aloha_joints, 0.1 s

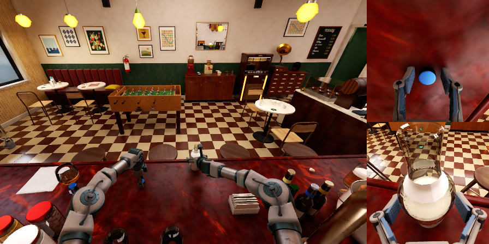R joints 99 20 -122 68 -138 26 -99, 780 -112 85, 84 20 -50, 23 -97 0, 96. L joints 97 16 -123 41 -62 75 -59, 663 228 13, 0 0 -100, 98 20 0, 53. Torso joints 528. Base. Camera 79 -4 776, 86 -4 -51, -4 -100 0
[1.693, 0.285, -2.151, 0.722, -1.076, 1.314, -1.031, 0.55, 1.729, 0.356, -2.133, 1.186, -2.410, 0.452, -1.729, 1.00, 0.528, 0.000, 0.000, 0.000]

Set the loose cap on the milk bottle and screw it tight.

[1.692, 0.276, -2.149, 0.712, -1.072, 1.327, -1.032, 0.45, 1.729, 0.355, -2.134, 1.184, -2.408, 0.450, -1.730, 0.58, 0.528, 0.000, 0.000, 0.000]
